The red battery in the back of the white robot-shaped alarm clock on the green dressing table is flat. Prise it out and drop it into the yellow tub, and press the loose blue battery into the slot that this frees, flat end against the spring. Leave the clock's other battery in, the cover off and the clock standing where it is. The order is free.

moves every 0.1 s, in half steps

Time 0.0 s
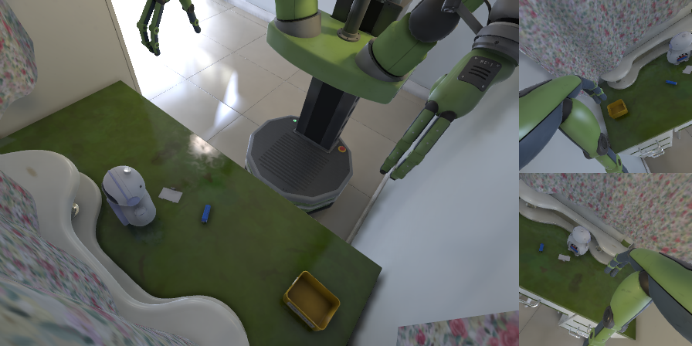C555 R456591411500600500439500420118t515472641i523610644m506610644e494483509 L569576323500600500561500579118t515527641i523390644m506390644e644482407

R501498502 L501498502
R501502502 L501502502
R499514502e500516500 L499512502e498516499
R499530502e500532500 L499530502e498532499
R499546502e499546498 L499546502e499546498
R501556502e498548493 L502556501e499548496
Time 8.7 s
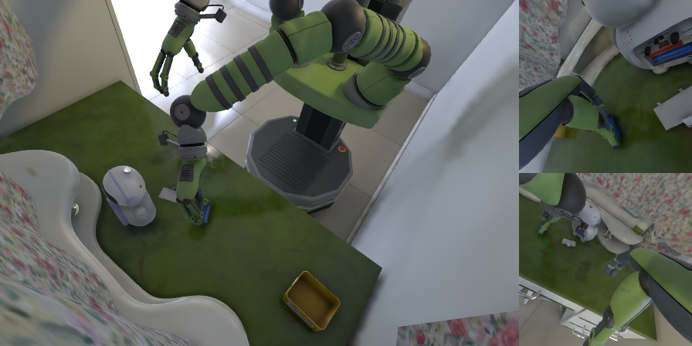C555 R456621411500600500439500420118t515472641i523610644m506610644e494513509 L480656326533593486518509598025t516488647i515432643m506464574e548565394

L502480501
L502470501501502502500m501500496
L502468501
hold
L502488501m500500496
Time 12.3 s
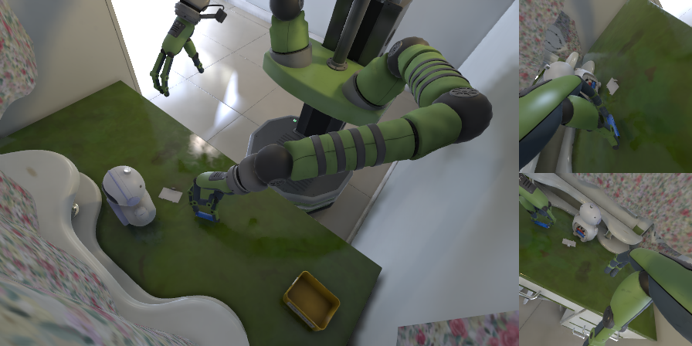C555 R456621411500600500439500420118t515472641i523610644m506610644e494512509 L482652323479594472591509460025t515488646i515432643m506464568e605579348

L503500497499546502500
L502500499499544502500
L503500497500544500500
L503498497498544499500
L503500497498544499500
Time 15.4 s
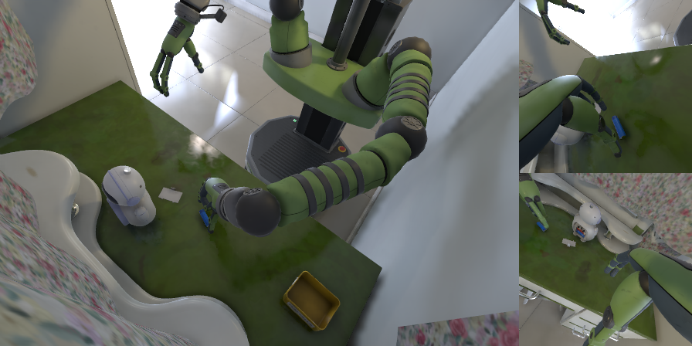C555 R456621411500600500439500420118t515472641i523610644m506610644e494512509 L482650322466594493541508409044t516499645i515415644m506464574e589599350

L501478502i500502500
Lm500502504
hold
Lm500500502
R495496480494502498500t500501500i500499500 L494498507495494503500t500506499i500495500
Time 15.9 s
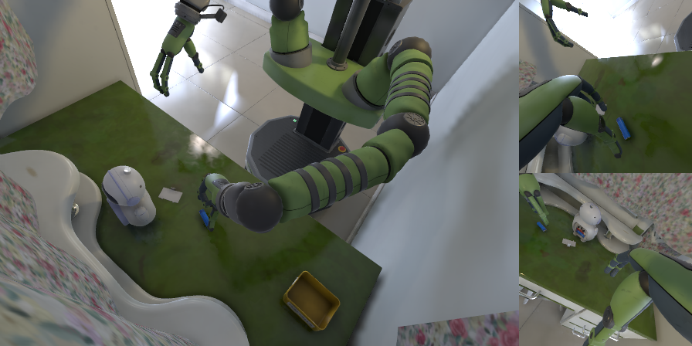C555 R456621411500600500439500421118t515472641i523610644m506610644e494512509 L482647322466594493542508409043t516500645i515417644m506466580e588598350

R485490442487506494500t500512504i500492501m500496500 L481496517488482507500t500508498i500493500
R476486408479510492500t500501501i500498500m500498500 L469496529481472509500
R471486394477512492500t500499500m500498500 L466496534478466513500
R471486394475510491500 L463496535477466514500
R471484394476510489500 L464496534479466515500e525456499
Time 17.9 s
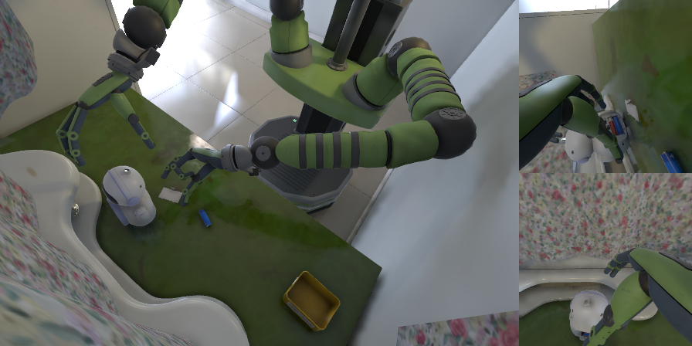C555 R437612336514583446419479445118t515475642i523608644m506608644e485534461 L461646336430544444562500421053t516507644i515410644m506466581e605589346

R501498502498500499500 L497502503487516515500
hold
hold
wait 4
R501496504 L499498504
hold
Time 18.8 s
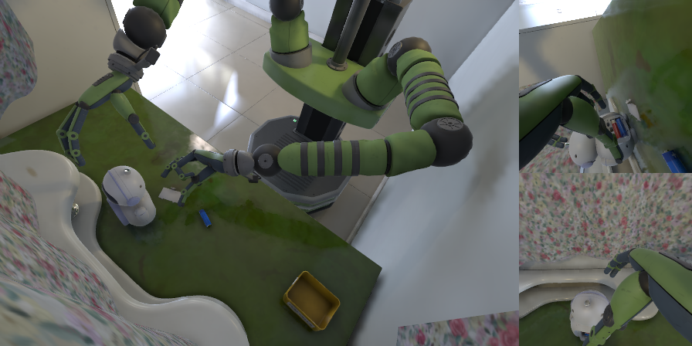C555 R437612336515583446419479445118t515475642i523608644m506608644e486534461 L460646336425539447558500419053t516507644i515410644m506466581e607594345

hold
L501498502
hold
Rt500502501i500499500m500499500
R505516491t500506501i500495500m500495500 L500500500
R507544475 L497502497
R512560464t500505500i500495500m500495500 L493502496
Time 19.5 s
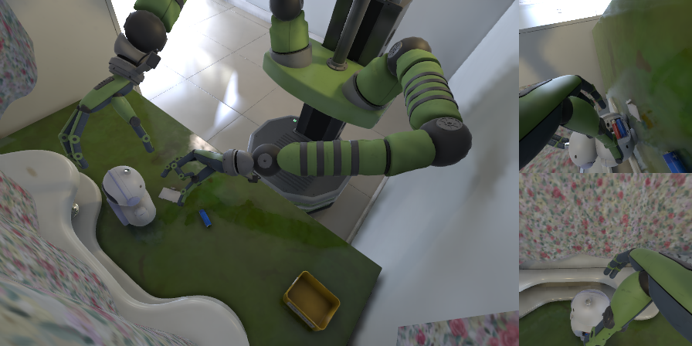C555 R438615334515583446419479445109t515480643i523604644m506604644e487535458 L460646336425539447558500419053t516507644i515410644m506466581e607594345

R512560464t500505500i500495500m500495500 L493502494
R510544472t500504502i500495500m500495500 L493500494
R508534477t500504501i500495500m500495500 L495502495
R504520487t500503500i500495500m500495500 L493502496
Rt500501501i500495500m500495500 L493502496
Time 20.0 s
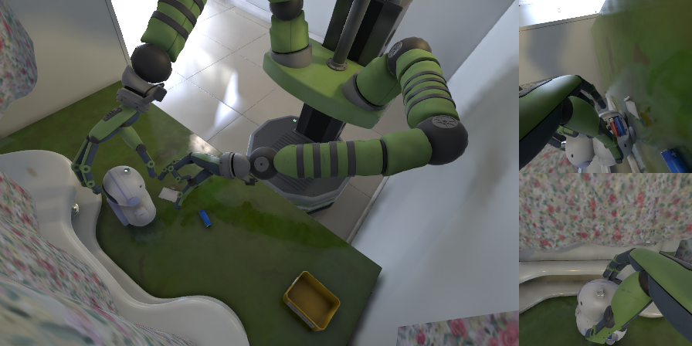C555 R440626327515583446419479445095t515487644i523596644m506596644e491542448 L458647334425539447558500419053t516507644i515410644m506466581e604594346

Ri500495500m500495500 L493502496
Rt499500500i500495500m500495500 L493502494
Rt500505498i500495500m500495500 L493502494
Rt500506498i500495500m500495500 L493502494
Rt500507499i500495500m500499500 L493502496
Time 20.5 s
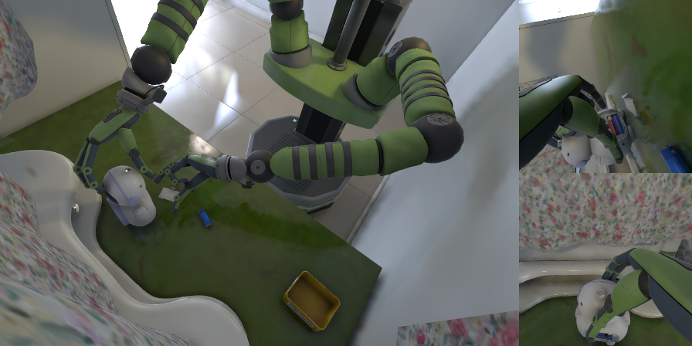C555 R439626327514583446419479445086t515488643i523588644m506589644e491542447 L456648333425539447558500419053t516507644i515410644m506466581e602593346

Rt500504500i500495500m500501500 L493502494
Rt500504501i500495500 L493500494
Rt500499500i500495500 L495502495
R503506503t500511503i500493499m500496499 L495502495
R505516505t500529505i499482497m500489498 L493502494
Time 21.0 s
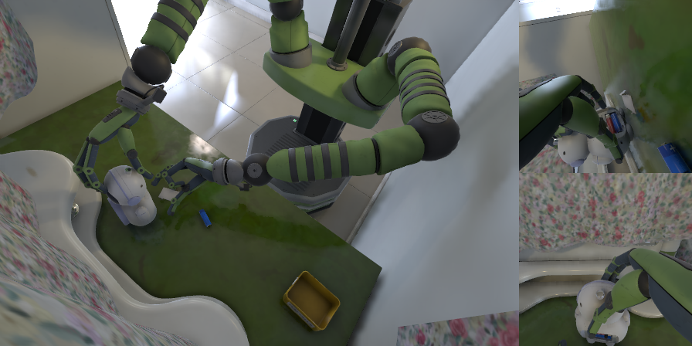C555 R439626327514583446419478446079t515492644i523583644m506589643e492542447 L455649331425539447558500419053t516507644i515410644m506466581e599592347

R507526506t501547504i498472493m500484497e523510477 L493500494
R508534508t501546503i497469492m500483497 L493502496
R507536506t501548502i497467492m499481497 L495504496
hold
R503536503i496466492
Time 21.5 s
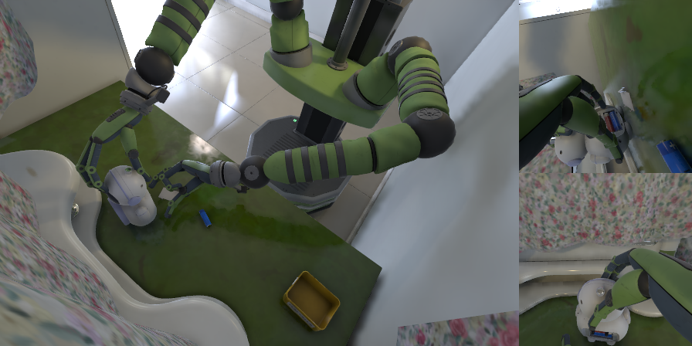C555 R440626328514582444419477446071t517501647i525585644m507590643e496542445 L453650330425539447558500419053t516507644i515410644m506466581e597592348

hold
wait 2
R503544505 L490498493
R503552505 L481500484
L478500481
R503552503 L482502483
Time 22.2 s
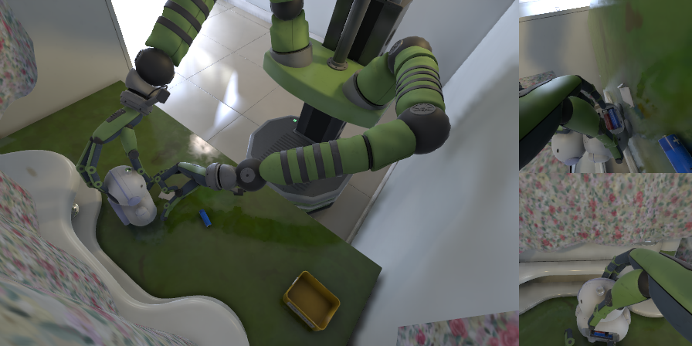C555 R440626328514581443419476446071t518501647i524585644m507590643e496543444 L451650328425539447558500419053t516507644i515410644m506466581e593591349

L487500488
L488498490
L488496497
R505552505 L490498499
R507552506 L490498497
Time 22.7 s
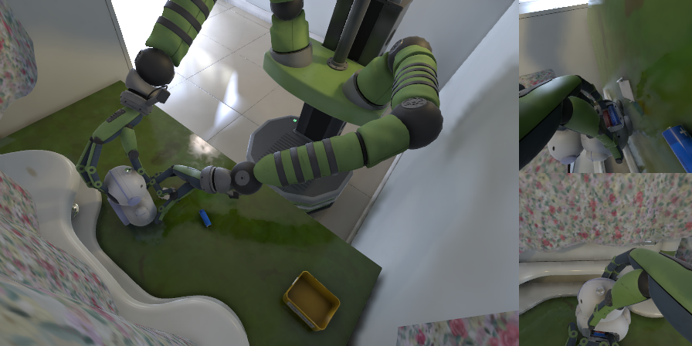C555 R440626328514581443419476446071t518502647i525586644m507590643e496543444 L448650326425539447557500418052t516507644i516412643m506466581e589589351

R509552507 L490498493i499497501
R509552507 L491498489i499496501
R509552507 L493498488
R509552507509502498500 L496498484i498495501
R506552508 L498498483
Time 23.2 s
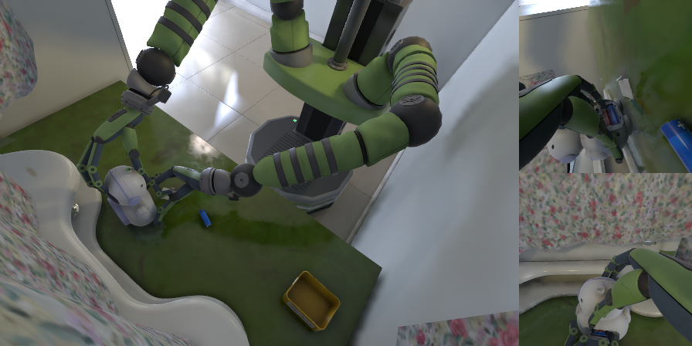C555 R440627328514581443420476446071t517504647i525587644m507592644e497542444 L448650325424539448556500417053t516507644i516411643m506466581e588588352

R504552507 L501498482i498496501
R500552508 L502498484i498498501
R497552510 L506498487i498500501
R495552511 L507498491i498503501
Li499505500
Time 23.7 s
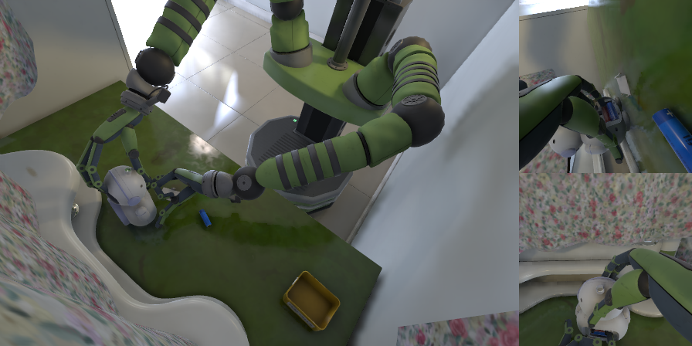C555 R440627328514581444420476445071t518504647i525587644m507592644e496542444 L450650324424539448556500417057t516507644i515403644m506466581e590588351

L502498494i499508500
Li499510500
Li500511500
Li500512499
Li500513499
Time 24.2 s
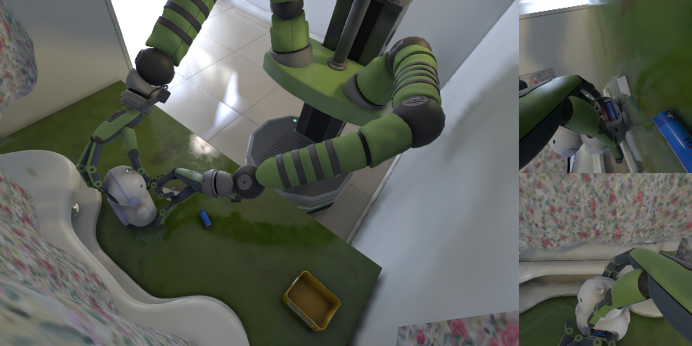C555 R440627328514581444420476445071t519503647i525587644m507592644e496542444 L450650324424539448557500418056t516507644i515404644m506466581e590588351

L505498491i500514499
R495550511 L509498490i500514500
L513500491i500514500
L514500496i500515500
R495550511 L515500498i500517499
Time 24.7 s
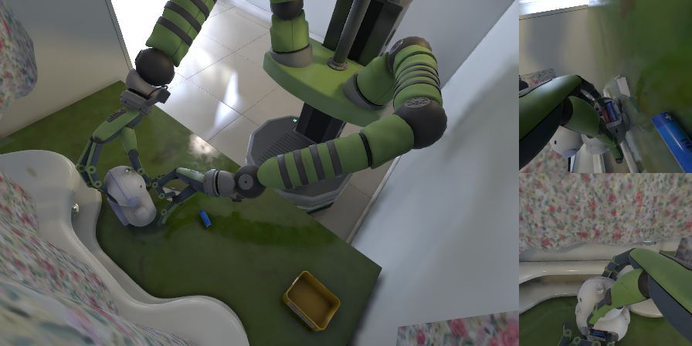C555 R440627328514581443420476446071t520503647i525587644m507592643e497543444 L451650324425539447557500418056t516507644i514405644m506466581e591589350

L516500500
L517500498i501518499
L517500498i501518499
Rt497544500 L518500497i501519499
L518500497
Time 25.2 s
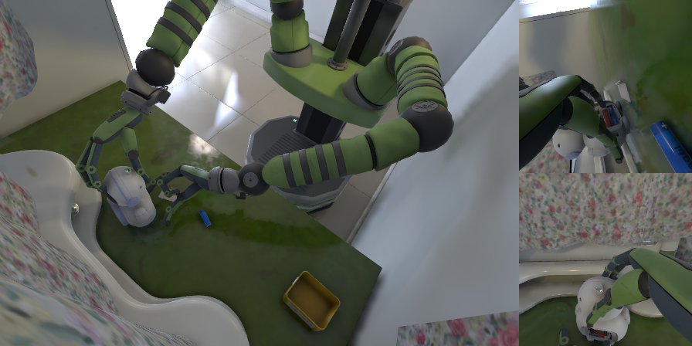C555 R440627328514581443419476446071t521504648i525587644m507591643e497543444 L453650326424539448557500418055t516507644i515408644m506466581e594589349

L516500494i501519499
hold
Li501517498
hold
hold
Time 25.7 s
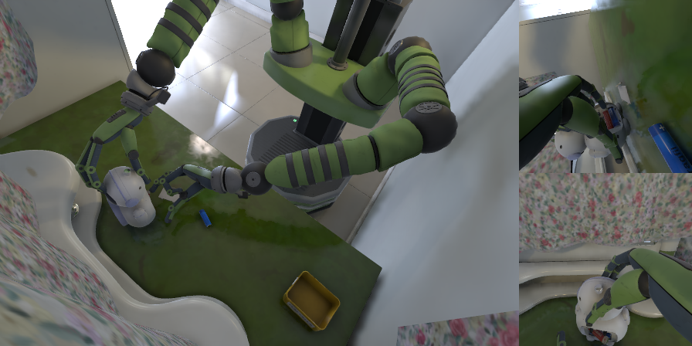C555 R440627328513581443419475446070t522504648i525587644m507591643e498543443 L454650327424539448557500418053t516507644i516411643m506466581e596589349

R499550510 L502502494498502499500
R502550507 L498502499498506499500
R505550505 L496500507i500514499
R505550504 L494498513500498500500
L492500514500494500500i499507500
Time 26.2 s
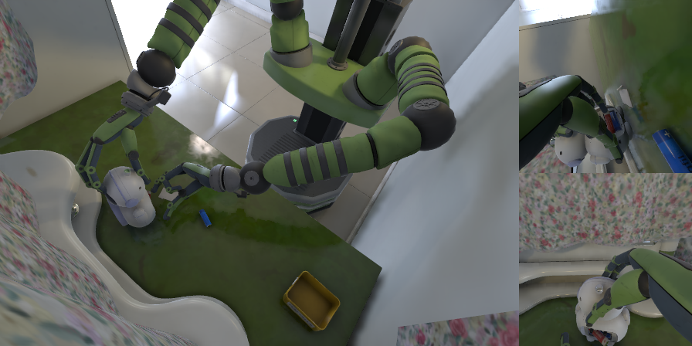C555 R440627328513581443419475447071t522504648i525587644m507591643e499543443 L453650329423539449555500416046t516507644i516424642m506466581e595588349

L488500513500492500500i499497501
L482500512500494500500i500488501
L480498505500494500500i500486501
hold
hold
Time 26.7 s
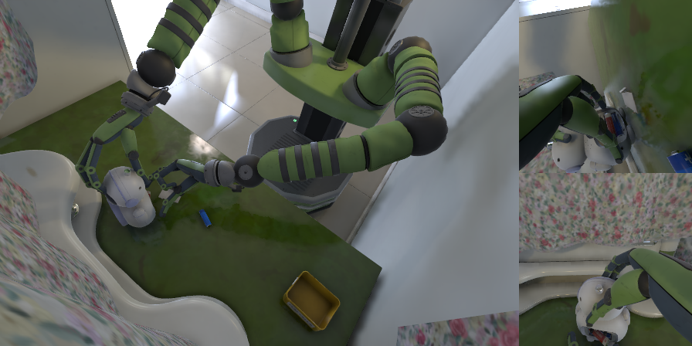C555 R440627327513581443419475447071t521504648i525587644m507591643e498543443 L450650330425539446558500419053t516507644i515410644m506466581e593592349

hold
L500500500
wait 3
L498500499
hold
L498500499
hold
hold
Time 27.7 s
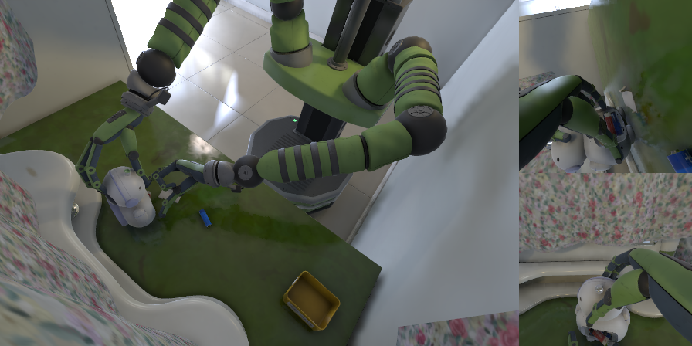C555 R440627327513581443419475447071t521504648i525587644m507591643e498543443 L450650330425539446558500419053t516507644i515410644m506466581e593592349

L500502494
R505550505 L500504485500498500500
L501504482
R502550507 L503502482
R502550509 L505500481
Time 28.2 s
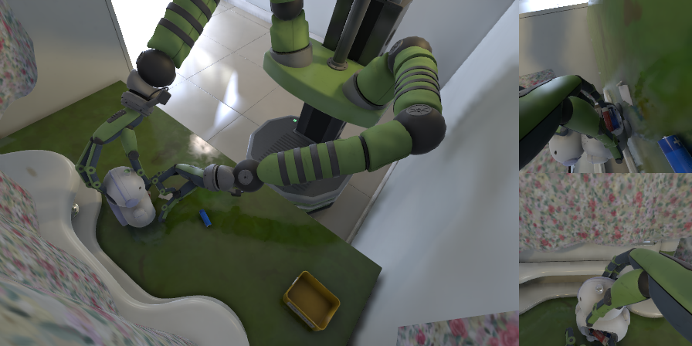C555 R440627328513581443419475447071t522504648i525587644m507591643e498543443 L450651327426539446559500419054t516507644i515409644m506466581e592592349

R501550511 L505500481
L504500485i500503500
Li500506500
L505502497501494498500i500508500
L508502502501488498500i500510500
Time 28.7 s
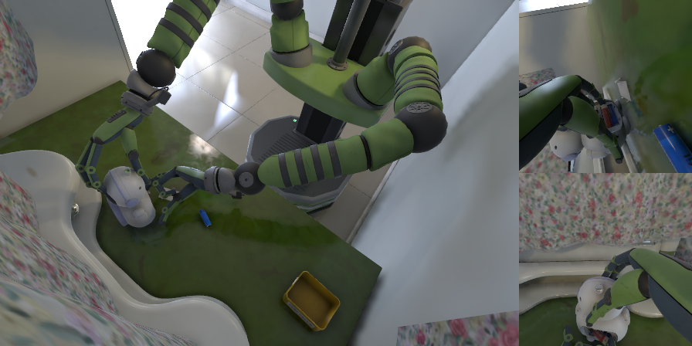C555 R440627328513581443419475447070t522504648i525587644m507591643e498543443 L451650326426539445560500420056t516507644i515404643m506466581e592591350

L510504507500484500500i500511500
L514502508500482500500i500512500
L514502508500482500500i500512500e535596487
R502550509 L517498507498480499500i500512500e529598493
R502550507 L515498506498478499500
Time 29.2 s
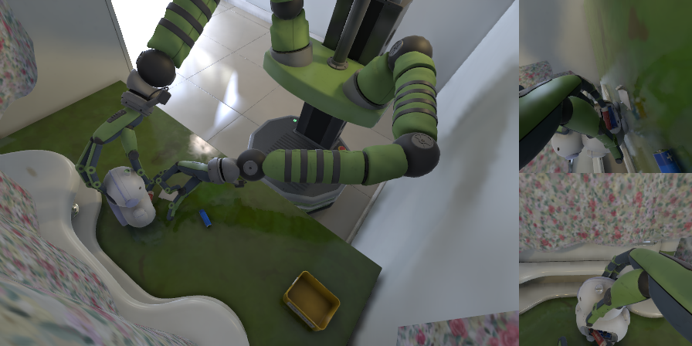C555 R440627328513581443419475447071t522504648i525587644m507591643e499543442 L454651328434539436570500428054t516507644i515408643m506466581e600609346

R505550505 L517498505500478500500i500511500
L513496499500484500500i500511500
R505550505 Li500511500
hold
hold
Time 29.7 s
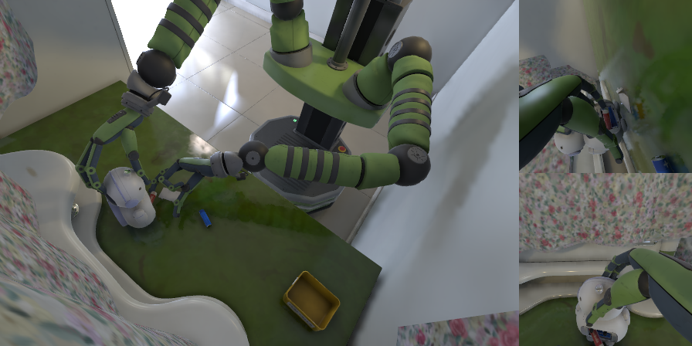C555 R440627327513581443419475447070t522504648i525587644m507591643e499543443 L456651329439540431575500434053t516507644i515410644m506466581e602619347

Li500510500
L501502496500494500500t500495501i500503500
L501506504500492500500t499489502i499501500
L501508513500490500500t499488502i499500500
L497506520499488502500t500488501
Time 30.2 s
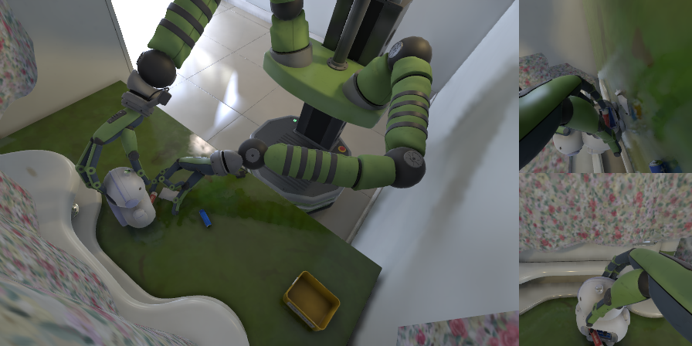C555 R440627327513581443419475447070t522504648i525587644m507591643e499543442 L456652330442539429578500437044t515496645i515410644m506466581e602623348

L490504522499488502500t500488501
R505550505 L484502520500488500500t500498500i501504500m500501499
L479500515498488499500t499499500i500507500m501501496
L476500512500488500500t499496500i500504500m500501500e466530519
L477502508500488500500i500507500
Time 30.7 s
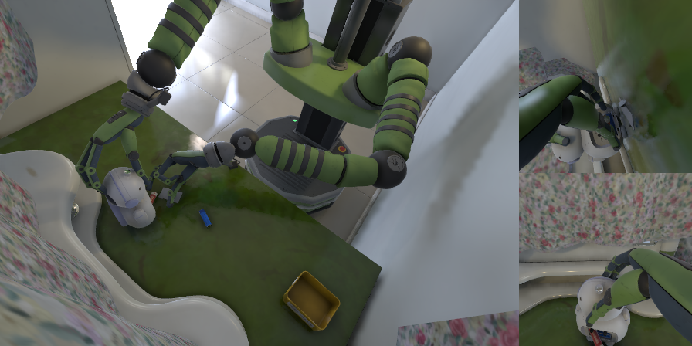C555 R440627327513581443419475447070t522504648i525587644m507591643e499543442 L452652334449539423584500445033t516488646i515416644m506465580e596631351

L479502502500488500500i500511500m500501501
R504550507 L482500499498488499500i500512500
L484500498500488500500i500512500
L488500497500490500500t499496500i500501499m500501500
Lt499495500i500501499m501501497
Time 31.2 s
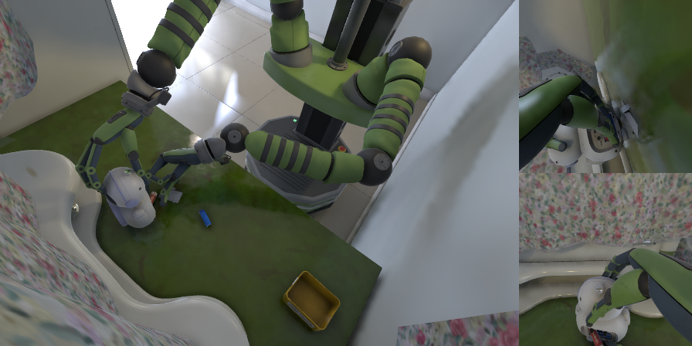C555 R440627327513581443419475447070t522504648i525587644m507591643e499543443 L449652333456539419588500452023t516486646i515430644m506465580e589634355

Lt499500500i500500501m500501500
Lt499498500i500505500m500502499
Lm500502497
Li500503500m501501501
L496498501499494498500t499495500i500504501e485488502
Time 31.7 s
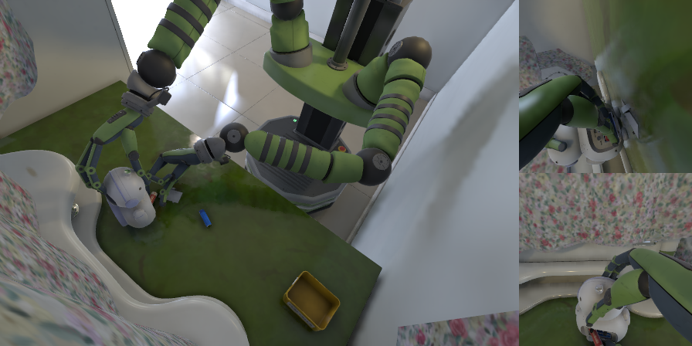C555 R440627327513581443419475447070t522504648i525587644m507591643e499543443 L449652333457539419588500453019t516484647i515433644m506465580e588634355

L491498502498486493500t499495500m500501502e470442496
L489496501496484493500t498495500i500505500e462418494
L492496498497486495500t498495500i500506500e468424495
L497498497499490498500t498495500i500506500
L496498499499494498500t499495500i500506500
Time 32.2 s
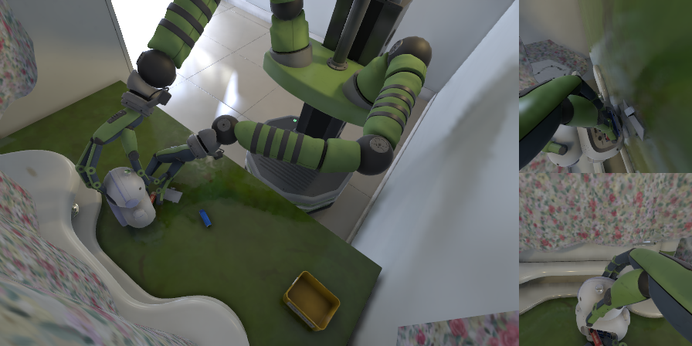C555 R440627327513581443419475447070t522504648i525587644m507591643e499543443 L448652333467539414593495463010t516478647i515441644m506465580e582621355

Lt499495500i500506500
Li500506500
Lt499501499i500506499m500501501
Lt499498500i500504498
Lt499490500i501509495m501501498
L502500501t500483500i502515493m501500496
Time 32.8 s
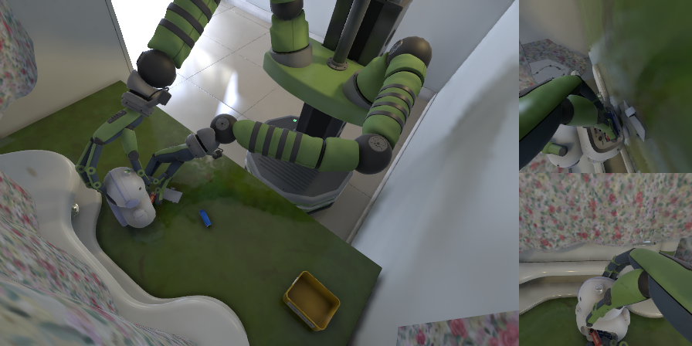C555 R440627327513581443419475447070t522504648i525587644m507591643e499543443 L447652333468539414593495463005t516476647i515446644m506465580e581621355

L502500501t500482499i502516493
Li502517493m500500496
Lm500500496
Lt499484499i502520491m500500496
Lt500484499m500500496
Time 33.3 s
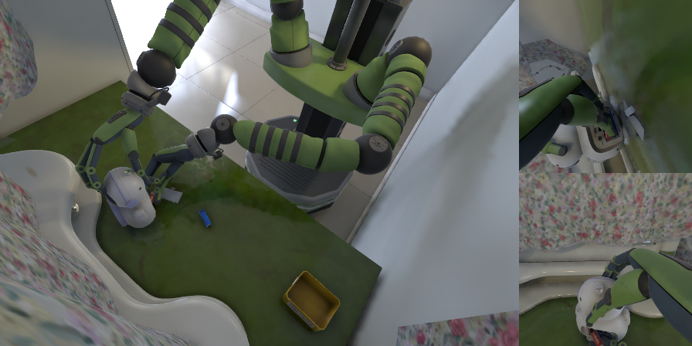C555 R440627327513581443419475447070t522504648i525587644m507591643e499543443 L447652333468539414593495463002t516472647i515446644m506464577e582621355

hold
Lm500500496
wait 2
L504498499
L508498500m501500496
L511498499
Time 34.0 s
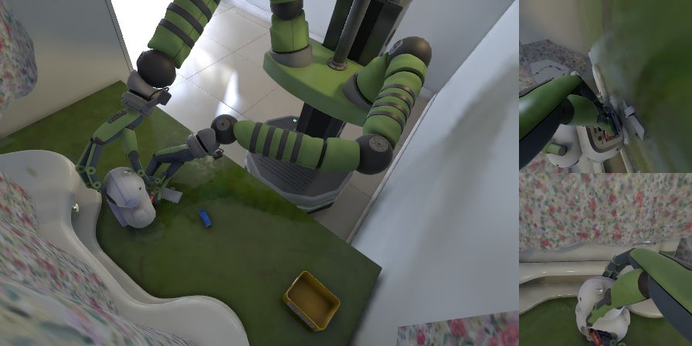C555 R440627327513581443419475447070t522504648i525587644m507591643e499543443 L448652333468539414593495463002t516472647i514446644m506464576e582621355

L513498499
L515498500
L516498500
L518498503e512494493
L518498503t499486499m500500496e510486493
